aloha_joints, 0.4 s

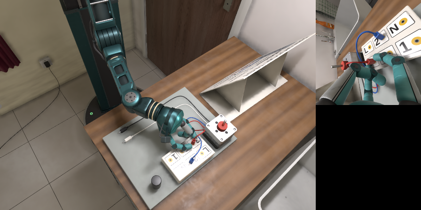R joints 1 10 74 101 -40 81, 610 135 927, 61 52 -60, -50 -33 -80, 33, tips 0 29 106, 19 11 150, -20 11 151. Torso joints 763. Base. Camera 820 -107 1607, -48 24 -84, 41 91 2
[0.024, 0.182, 1.297, 1.767, -0.697, 1.417, 0.22, 0.000, 0.029, 0.106, 0.019, 0.011, 0.150, -0.020, 0.011, 0.151, 0.763, 0.000, 0.000, 0.000]

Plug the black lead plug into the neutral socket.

[0.029, 0.183, 1.309, 1.725, -0.715, 1.444, 0.22, 0.000, 0.029, 0.106, 0.019, 0.011, 0.153, -0.019, 0.011, 0.153, 0.763, 0.000, 0.000, 0.000]
